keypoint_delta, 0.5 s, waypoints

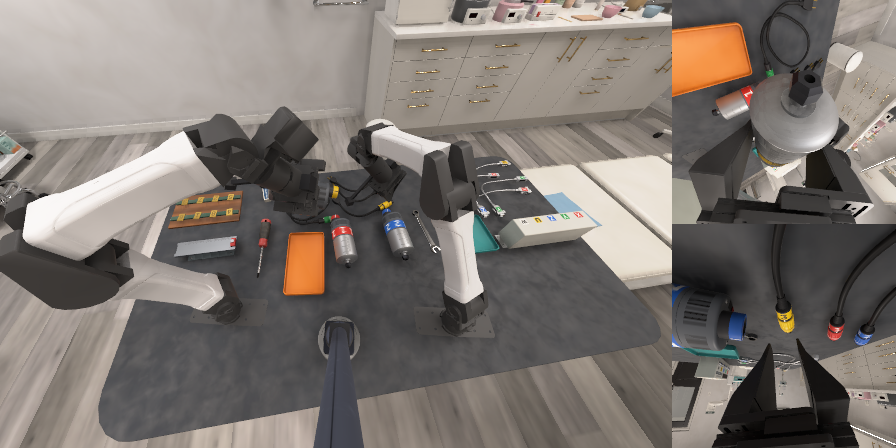R 170 577 523, 56 80 21, -53 16 83, 32. L -98 394 378, 32 82 48, 16 -55 82, 65. Camera 635, 0 81 58, 100 0 0

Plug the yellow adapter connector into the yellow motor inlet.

R503542504499501496501501497 L499500500499505490501494508
